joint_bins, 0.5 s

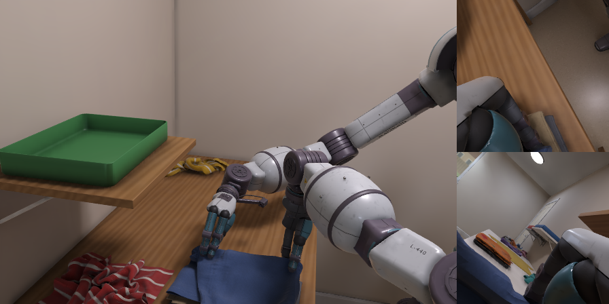R joints 60 13 -63 75 112 -33 -80, 690 268 97, 16 64 -75, 0 76 64, 3, tips 21 36 153, 29 58 153, 9 60 154. L joints 46 52 -50 125 51 -92 -27, 482 248 84, 4 57 -82, -16 82 55, 2, tips 20 -37 153, 29 -59 154, 6 -59 154. Torso joints 525. Base. Camera 468 1104 669, 20 -92 -33, -97 -23 4

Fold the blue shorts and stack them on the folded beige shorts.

115 127 145 120 142 111 103 0 128 128 128 128 128 128 128 128 128 132 113 117 120 117 115 134 0 128 128 128 128 128 128 128 128 128 128 128 128 128
